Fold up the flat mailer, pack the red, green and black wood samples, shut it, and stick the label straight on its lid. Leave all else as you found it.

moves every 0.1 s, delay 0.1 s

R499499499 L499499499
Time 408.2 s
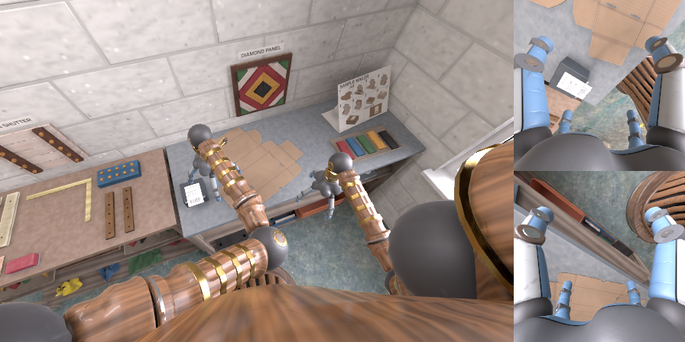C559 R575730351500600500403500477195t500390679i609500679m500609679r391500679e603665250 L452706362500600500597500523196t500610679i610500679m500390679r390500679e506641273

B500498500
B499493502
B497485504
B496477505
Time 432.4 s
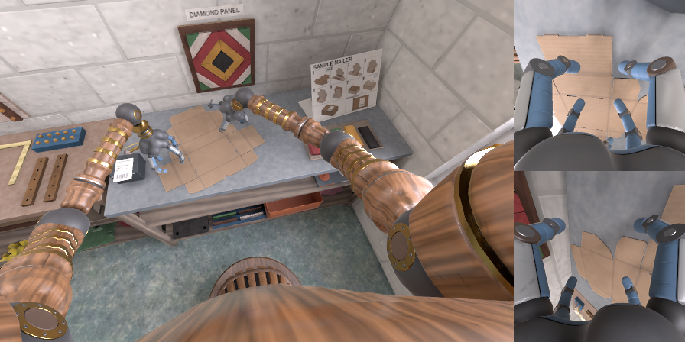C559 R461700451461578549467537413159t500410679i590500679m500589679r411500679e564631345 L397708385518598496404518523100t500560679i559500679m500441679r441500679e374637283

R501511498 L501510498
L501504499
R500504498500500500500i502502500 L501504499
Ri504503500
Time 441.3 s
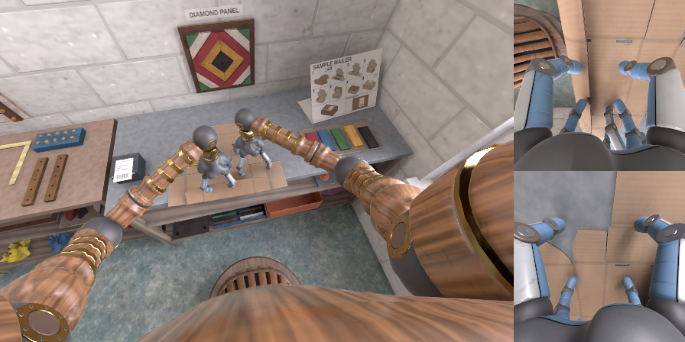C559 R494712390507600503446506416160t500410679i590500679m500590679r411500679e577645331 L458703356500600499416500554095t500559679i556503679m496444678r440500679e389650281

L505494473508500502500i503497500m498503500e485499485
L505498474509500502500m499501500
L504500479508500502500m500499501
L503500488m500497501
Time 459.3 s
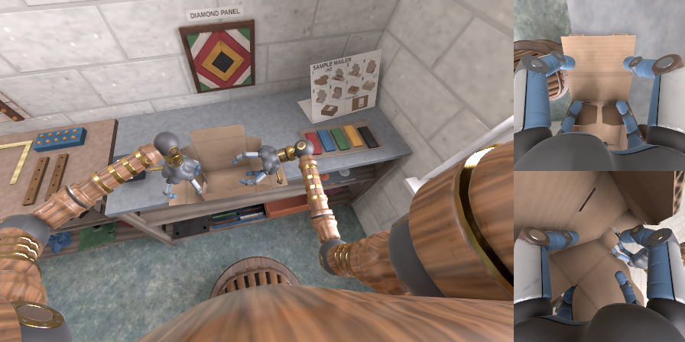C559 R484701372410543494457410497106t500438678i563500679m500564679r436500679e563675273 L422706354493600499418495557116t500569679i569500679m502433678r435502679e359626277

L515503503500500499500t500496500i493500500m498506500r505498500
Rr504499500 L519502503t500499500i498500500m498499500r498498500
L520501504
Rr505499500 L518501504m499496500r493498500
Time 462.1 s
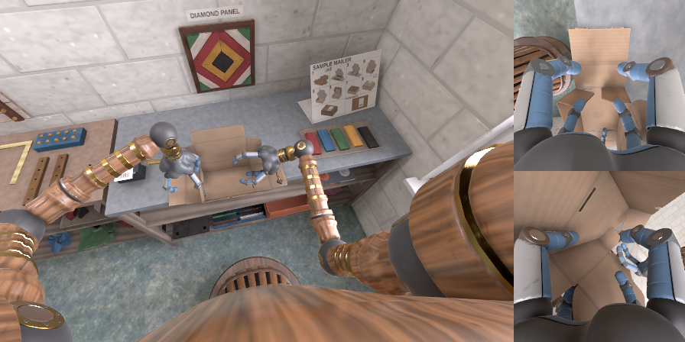C559 R484701372410543495457410497106t500438678i563500679m500564679r437500679e563675273 L425693354494600500418495556095t500557679i557500679m500443679r442500679e357623279

L531500506r501500500
L525514505
Rr504499499 L513527503
L503532501
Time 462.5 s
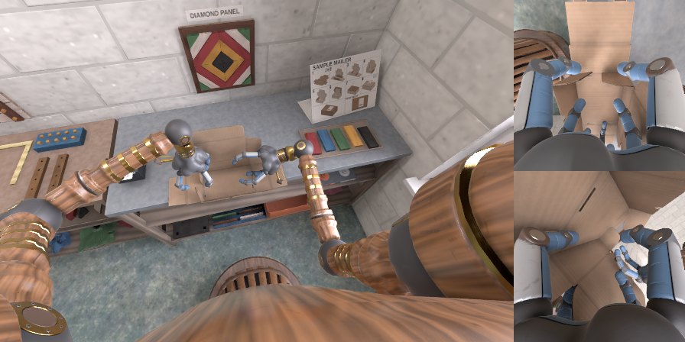C559 R484701372410543494457410497106t500438678i563500679m500564679r437500679e563675273 L436695356494600499417495556095t500557679i557500679m500443679r442500679e363625287

L500528500
L497520499
L493512498
Rr503499500 L488506498
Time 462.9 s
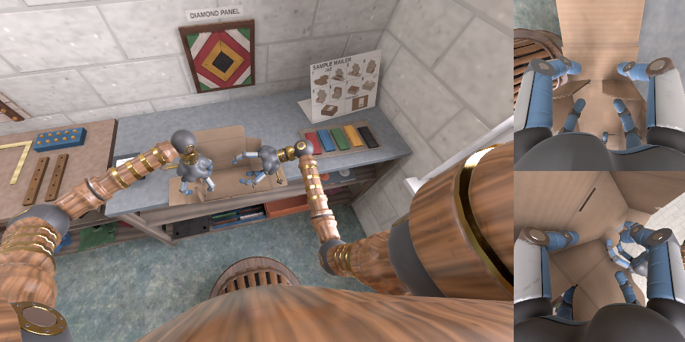C559 R484701372410543494457410497106t500438678i563500679m500564679r437500679e563675273 L435706356494600499417496556095t500557679i557500679m500443679r443500679e365629285

L483502497
L479499496
L478499496
L479500496
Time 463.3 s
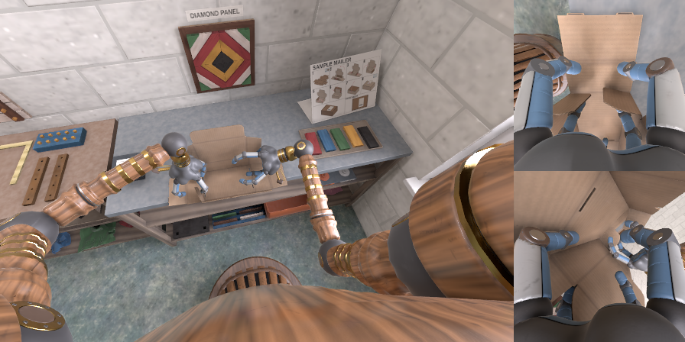C559 R484701372410543495457410497106t500438678i563500679m500564679r437500679e563675273 L427707354494600500417495556095t500557679i557500679m500443679r442500679e361628280

L479500496
L479500496
L480499497
Rt500475500 L482499497
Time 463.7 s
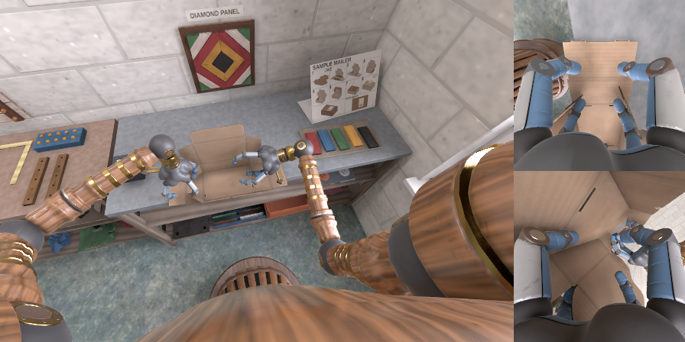C559 R484701372410543495457410497106t500438678i563500679m500564679r436500679e563675273 L417707352494600500417495556095t500557679i557500679m500443679r442499679e357626274

L484500497
L485500497
L485500497
L489500498
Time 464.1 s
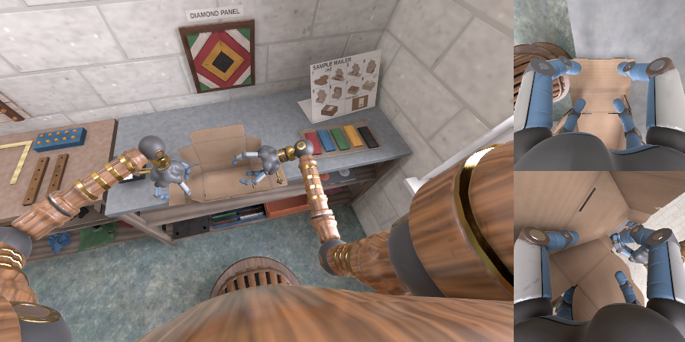C559 R484701372410543495457410497106t500438678i563500679m500564679r436500679e563675273 L410707351494600500417495556095t500557679i557500679m500443679r443500679e353625269

Rr504499499 L496499499
L500499500
hold
hold
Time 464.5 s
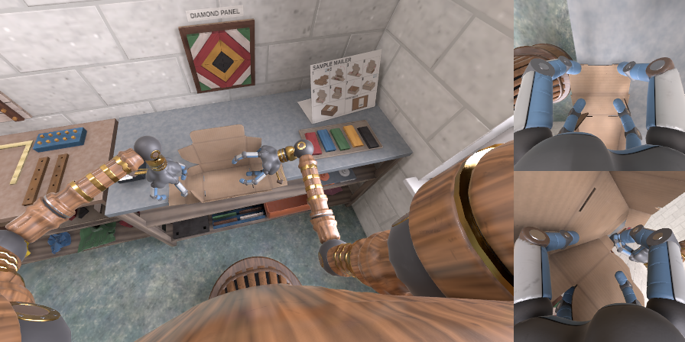C559 R484701372410543494457410497106t500438678i563500679m500564679r436500679e563675273 L407707351494600500417495556095t500557679i557500679m500443679r443500679e352624267

hold
hold
L495500499
L489500498
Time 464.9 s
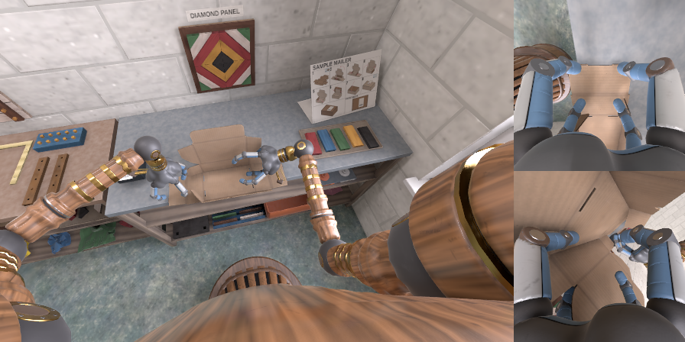C559 R484701372410543494457410497105t500438678i563500679m500564679r436500679e563675273 L407707351494600500417495556095t500557679i557500679m500443679r443500679e352624267

L489500498
L493500499
L497500500
hold
